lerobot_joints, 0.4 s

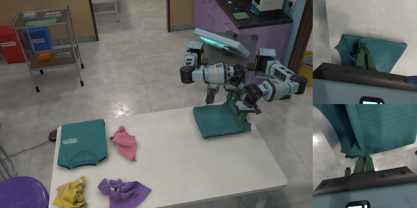R joints 137 0 -81 101 100 -106 77, 396 47 899, 7 -15 -99, 41 -90 17, 8. L joints 138 36 -89 93 102 -84 84, 575 134 896, 10 -21 -97, 41 -88 23, 6. Torso joints 256. Base. Camera 1962 63 2172, -72 -24 -65, -27 96 -5
{"right_j1.pos": 137.2, "right_j2.pos": 0.5, "right_j3.pos": -80.8, "right_j4.pos": 100.7, "right_j5.pos": 100.4, "right_j6.pos": -106.4, "right_j7.pos": 76.7, "right_grip.pos": 7, "left_j1.pos": 138.4, "left_j2.pos": 35.5, "left_j3.pos": -89.1, "left_j4.pos": 93.4, "left_j5.pos": 101.8, "left_j6.pos": -84.2, "left_j7.pos": 83.9, "left_grip.pos": 6, "t1.pos": 255.7, "forward.pos": 0.0, "left.pos": 0.0, "turn_left.pos": 0.0}

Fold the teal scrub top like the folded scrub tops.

{"right_j1.pos": 134.5, "right_j2.pos": -2.8, "right_j3.pos": -84.9, "right_j4.pos": 100.9, "right_j5.pos": 96.6, "right_j6.pos": -104.7, "right_j7.pos": 79.3, "right_grip.pos": 6, "left_j1.pos": 132.2, "left_j2.pos": 43.5, "left_j3.pos": -88.1, "left_j4.pos": 101.4, "left_j5.pos": 98.1, "left_j6.pos": -74.3, "left_j7.pos": 83.2, "left_grip.pos": 7, "t1.pos": 256.1, "forward.pos": 0.1, "left.pos": -0.2, "turn_left.pos": 0.0}
